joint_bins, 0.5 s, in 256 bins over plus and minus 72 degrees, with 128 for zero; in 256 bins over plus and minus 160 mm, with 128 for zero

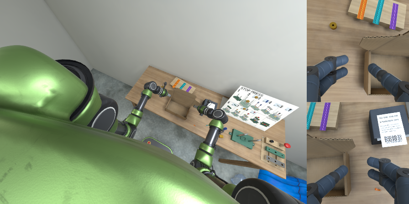R joints 2 -2 100 45 -77 75, 556 -156 182, 47 4 -88, 1 -100 -4, 32, tips 0 -26 146, 12 24 147, -12 24 147. L joints 4 -3 100 48 -77 72, 553 160 180, 49 -8 -87, -2 -100 8, 33, tips 0 26 145, 12 -24 146, -12 -24 146. Torso joints 796. Base. Camera 88 30 981, 38 21 -90, 48 -88 0

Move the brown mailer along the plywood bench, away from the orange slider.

118 123 122 125 141 130 68 128 128 128 128 128 128 128 128 128 116 123 123 121 141 133 69 128 128 128 128 128 128 128 128 128 128 128 128 128
